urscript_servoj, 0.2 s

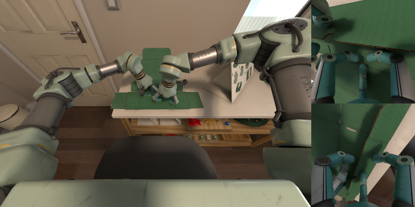R joints 106 20 -113 111 -118 80 79, 484 -56 45, 22 1 -98, -96 19 -22, 46, tips 0 -30 133, 26 15 133, -27 17 132. L joints 81 24 -85 83 -110 84 152, 551 18 11, -1 -40 -92, -49 80 -34, 21, tips 0 18 132, 16 -9 132, -16 -10 133. Torso joints 282. Base. Head 0 52. Camera 100 0 490, 62 0 -79, 0 -100 0
servoj([1.8586, 0.3495, -1.9780, 1.9398, -2.0572, 1.3988, 1.3867]) # right
rq_move(173) # right
set_thumb([0.000, -0.030, 0.133]) # right
set_index([0.026, 0.015, 0.133]) # right
set_middle([-0.027, 0.017, 0.132]) # right
servoj([1.4059, 0.4121, -1.4776, 1.4548, -1.9247, 1.4621, 2.6522]) # left
rq_move(218) # left
set_thumb([0.000, 0.018, 0.132]) # left
set_index([0.016, -0.009, 0.132]) # left
set_middle([-0.016, -0.010, 0.133]) # left
set_torso([0.282])
set_base([0.000, 0.000, 0.0000])
set_head([-0.0012, 0.9005])

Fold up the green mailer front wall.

servoj([1.8675, 0.3454, -1.9890, 1.9269, -2.0480, 1.3867, 1.3891]) # right
set_middle([-0.029, 0.011, 0.133]) # right
servoj([1.3856, 0.4188, -1.4734, 1.4611, -1.9275, 1.4410, 2.6536]) # left
rq_move(209) # left
set_thumb([0.000, 0.024, 0.135]) # left
set_index([0.016, -0.009, 0.133]) # left
set_base([0.000, 0.000, 0.0001])
set_head([-0.0001, 0.9002])
